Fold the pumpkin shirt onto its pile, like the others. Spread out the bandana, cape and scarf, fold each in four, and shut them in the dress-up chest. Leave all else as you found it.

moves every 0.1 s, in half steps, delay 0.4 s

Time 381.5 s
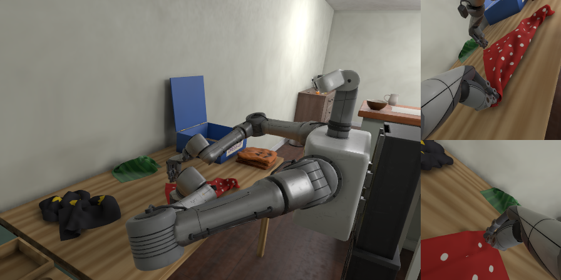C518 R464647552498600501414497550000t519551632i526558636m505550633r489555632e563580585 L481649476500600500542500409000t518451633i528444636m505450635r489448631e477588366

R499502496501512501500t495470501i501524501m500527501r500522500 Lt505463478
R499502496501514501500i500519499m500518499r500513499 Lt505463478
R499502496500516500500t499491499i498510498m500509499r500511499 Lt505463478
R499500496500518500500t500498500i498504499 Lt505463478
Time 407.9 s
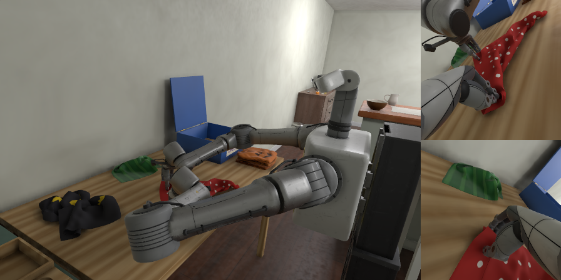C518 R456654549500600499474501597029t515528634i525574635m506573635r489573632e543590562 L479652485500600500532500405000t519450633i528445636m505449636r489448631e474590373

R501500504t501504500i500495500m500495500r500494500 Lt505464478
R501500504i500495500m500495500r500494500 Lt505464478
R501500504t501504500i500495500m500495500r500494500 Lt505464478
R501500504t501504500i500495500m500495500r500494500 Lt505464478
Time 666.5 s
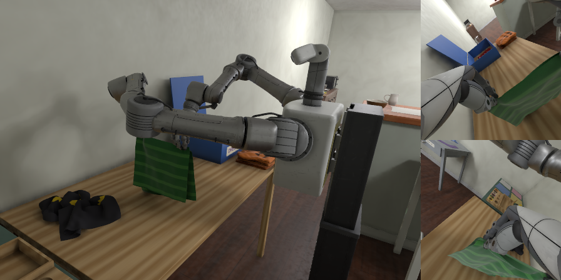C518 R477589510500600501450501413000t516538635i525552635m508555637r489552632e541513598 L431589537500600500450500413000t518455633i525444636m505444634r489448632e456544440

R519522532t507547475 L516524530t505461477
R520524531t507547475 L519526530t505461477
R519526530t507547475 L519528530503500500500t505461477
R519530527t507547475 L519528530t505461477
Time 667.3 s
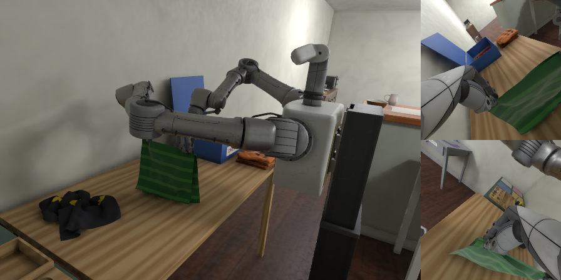C518 R482598521500600500450500413000t516538635i525552635m508555637r489552632e547518606 L436598548500600500450500413000t518455633i525444636m505444634r489448632e456547447

R519532524t507547475 L517530525t505461477
R519534524t507547475 L516532524t505461477
R517534523t507547475 L516532524t505461477
R517534523t507547475 L516534524t505461477e506516531
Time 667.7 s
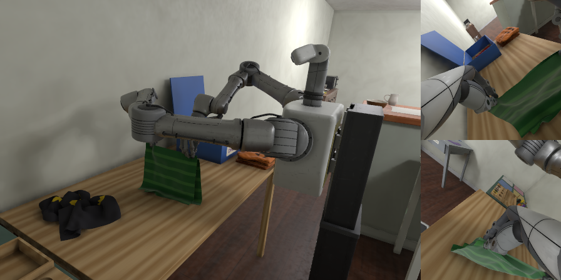C518 R485605526500600500450500413000t516538635i525552635m508555637r489552632e550521610 L439605553500600500450500413000t518455633i525444636m505444634r489448632e456551451

R517534523t507547475 L516534524t505461477
R519536524t507547475 L516532524t505461477
R517534523t507547475e511520514 L517534523t505461478
R517534523t507547475e511520514 L516532524t505461477
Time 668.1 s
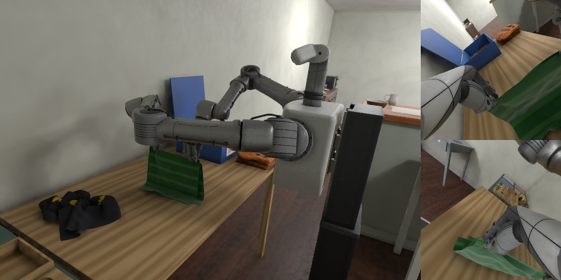C518 R488612532500600500450500413000t516538635i525552635m508555637r489552632e552526614 L442612559500600500450500413000t518455633i525444636m505444634r489448632e457555456

R516534524t507547475e511522514 L517532525t505461477i493526487
R517534525t507547475e513526515 L517532525t505461477
R519534524t507547475e514522514 L517532525t505461478
R519534524t507547475e513522513 L516532524t505461477
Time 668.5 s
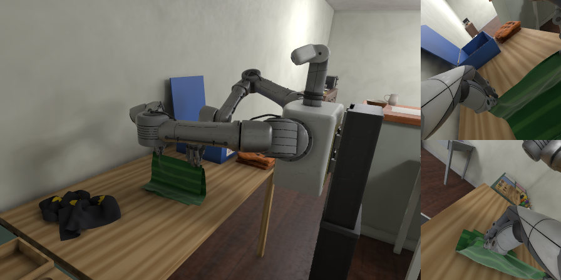C518 R491620537500600500450500413000t516538635i525552635m508555637r489552632e555531618 L444620564500600500450500413000t518455633i525444636m505444634r489448632e458559461

R517532523t507547475e514520511 L517532523t505461477
R517532523t507547475e514518511 L517530523t505461477
R520534523t507547475e513518510 L517532523t505461477
R517532523t507547475e514516511 L517530525t505461477
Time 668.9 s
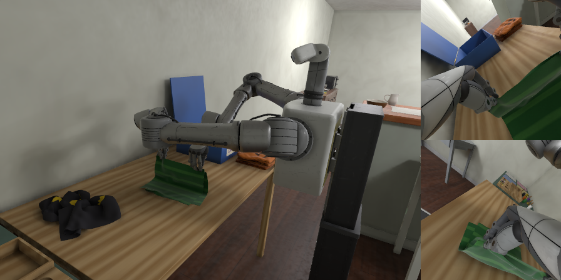C518 R495627543500600500450500413000t516538635i525552635m508555637r489552632e559536622 L448627570500600500450500413000t518455633i526444636m505444634r489448632e460562466

R517532523t507547475e514520511 L517532525t505461477
R519532524t507547475e513516510 L517530525t505461477
R519532524t507547475e511512508 L516528524t505461477
R519532524t507547475e509512506 L517530523t505461477
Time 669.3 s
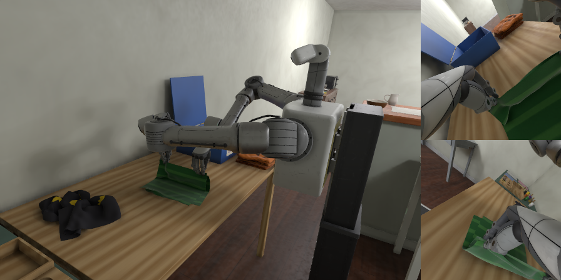C518 R498634548500600500450500413000t516538635i525552635m508555637r489552632e562540624 L451634575500600500450500413000t518455633i526445636m505444634r489448632e462567472

R519530524t507547475e514514508 L517530525t505461477
R519528527t507547475e513508507 L519526527t505461477
R519528527t507547475e513508507 L519526527t505461477
R520524525t507547475e511504506 L519522527t505461477
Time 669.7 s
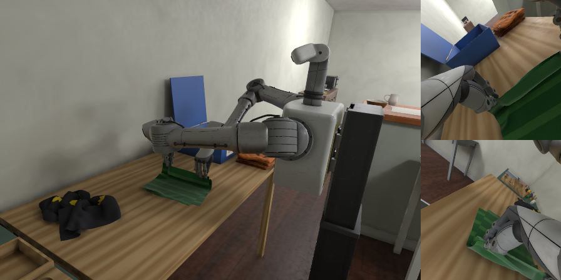C518 R501641554500600500450500413000t516538635i525552635m508555637r489552632e566544627 L454641581500600500450500413000t518455633i526445636m505444634r489448632e466571478

R519522524t507547475e506500503 L520520525t505461477
R516516521t507547475e506494503 L516516521t505461477
R513512515t507547475e506498503 L511512517t505461477
R511508508t507547475e500498500 L510508510t505461477
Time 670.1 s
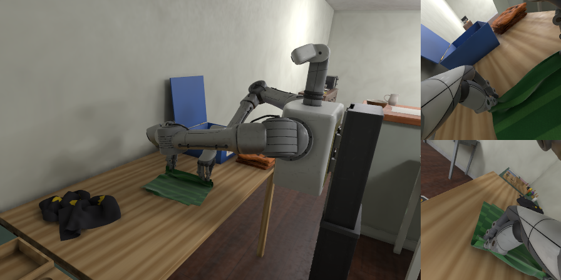C518 R504647560500600500450500413000t516538635i525552635m508555637r489552632e570546629 L458647587500600500450500413000t518455633i526445636m505444634r489448632e470575485

R506502503t507547475e494496497 Lt505461477
Rt507547475e496498499 Lt505461477
Rt507547475 Lt505461477
Rt507547475 Lt505461477
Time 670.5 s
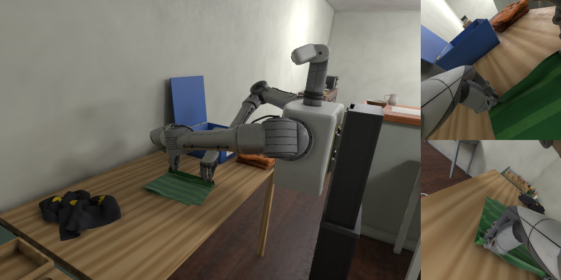C518 R507651565500600500450500413000t516538635i525552635m508555637r489552632e572546630 L460651592500600500450500413000t518455633i526445636m505444634r489448632e475577492

Rt507546475i493476487m497484491 L501498499500500500500t505461478
R503500497503500500500t504533485i496488494m498494495r500507501 L501498499501500499500t503474487i496514493m501502497r500493501
R503500497504500499500t500505496i500510500m499514500r500518501 L503498500504500499500t498502498i499492499m501487501r500482501
R504498499506500497500t497483499i501525500m499521499r500527500 L504498499506500497500t496522501i499482500m501480501r500473500
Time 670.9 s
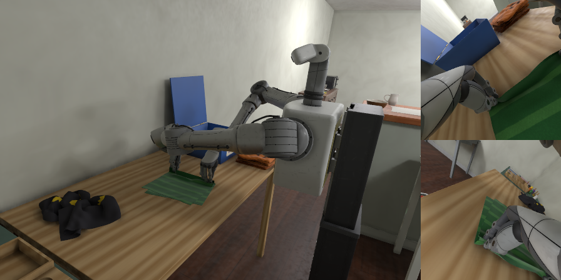C518 R508651566500600500450500413000t516538635i525552635m508555637r489552632e573546630 L461651592500600501450500413000t518455633i526445636m505444634r489448632e476578493

R504498499507500496500t496478500i501524500m499525500 L506498500507500496500t495527501i497476499m501482501
R504498501508500497500i500520500m500516499r500512499 L506498500507500496500i498480500m500486501r500488499
R504500501508500497500t499493500i500507500m500510499r500505499 L506498500507500496500t499509500i499491500m500493500r500495499
R504500501507500496500m500504499 L506498500507500496500t500501500
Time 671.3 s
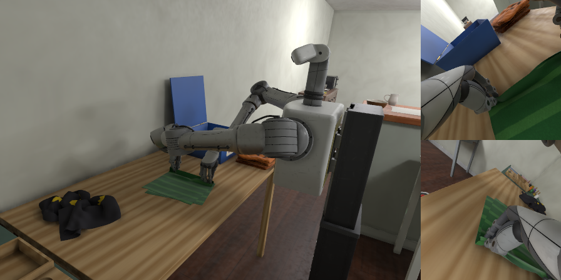C518 R508651566501600502450502413003t517542633i524559636m507562636r489564633e573546630 L461651593501600502450502413000t518455632i527440635m506437634r489436633e476578493

R503498500506500497500m500499500 L504498499506498497500
R503498500506500497500 L504496499506498497500
R504498501506500497500 L506496500
R506496503506500497500 L506496503506500497500
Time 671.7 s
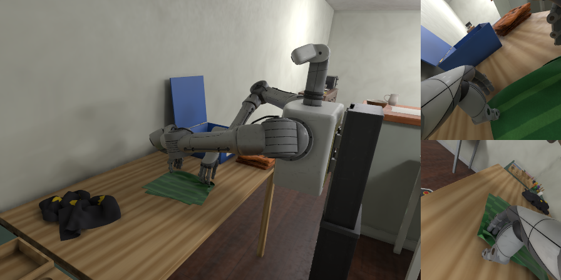C518 R509651567504600507451508413046t514520634i525581636m507583635r489581631e572546630 L462652594504600507450508414045t513480634i524418635m506419635r489419631e476580492

R507496504506500497500 L507494504506500497500
R506496506506500497500 L507494504507500496500
R506496506507500496500 L507494504507500496500
R506496503506500497500 L507496501506500497500
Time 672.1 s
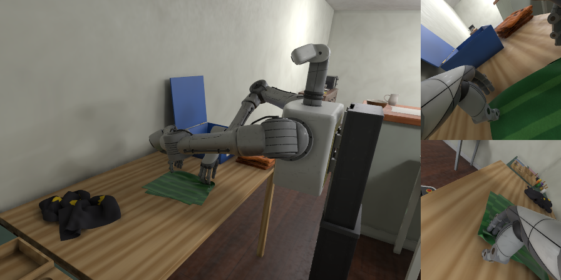C518 R509651568506599511451512414045t514520634i525581636m506581635r489582631e571545629 L462651595506599510451512414044t514479634i524419636m506419635r489418631e475581491

R504496501506500497500 L507496501504500499500
R504498501 L506496500
hold
hold
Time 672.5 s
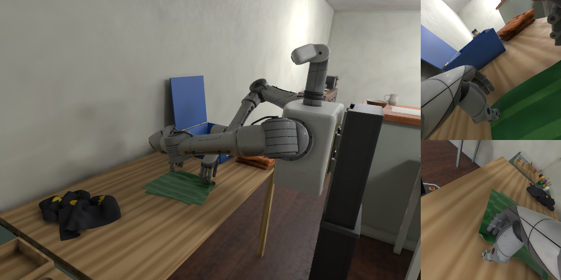C518 R510651570508599515451517414045t514520634i525581636m506581635r489582631e571544629 L463651597509599515452517414044t514479634i524419636m506419635r489418631e476583491

hold
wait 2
R499498493 L501496493
L503496492
R500498494
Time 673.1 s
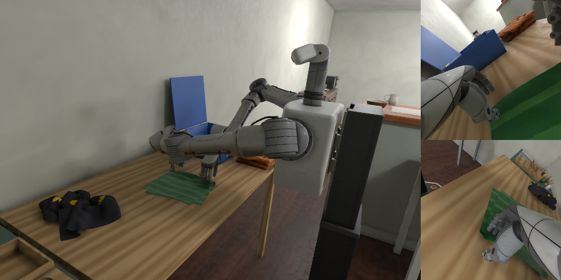C518 R511651571509598517451519415045t514520634i525581636m506581635r489582631e571543629 L464651597509598516452518414044t514479634i524419636m506419635r489418631e476583491

hold
hold
hold
R503498500 L501498499501500499500
R504498504 L504498501
